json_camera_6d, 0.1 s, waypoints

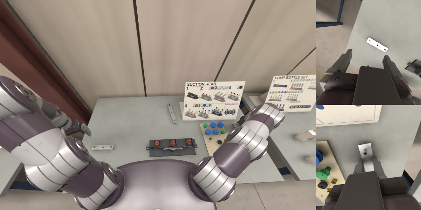R 593 180 839, -1 63 77, 99 -11 10, 29. L -429 172 626, 1 63 78, 94 -27 21, 94. Base. Camera 785, 0 -63 -78
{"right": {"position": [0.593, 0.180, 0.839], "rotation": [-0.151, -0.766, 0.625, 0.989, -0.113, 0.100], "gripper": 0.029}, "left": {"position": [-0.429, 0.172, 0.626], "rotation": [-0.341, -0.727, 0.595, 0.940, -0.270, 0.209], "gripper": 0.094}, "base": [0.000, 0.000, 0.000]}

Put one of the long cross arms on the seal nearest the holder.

{"right": {"position": [0.584, 0.169, 0.822], "rotation": [-0.141, -0.770, 0.622, 0.990, -0.106, 0.093], "gripper": 0.020}, "left": {"position": [-0.430, 0.172, 0.626], "rotation": [-0.339, -0.729, 0.595, 0.941, -0.267, 0.209], "gripper": 0.094}, "base": [0.000, 0.000, 0.000]}
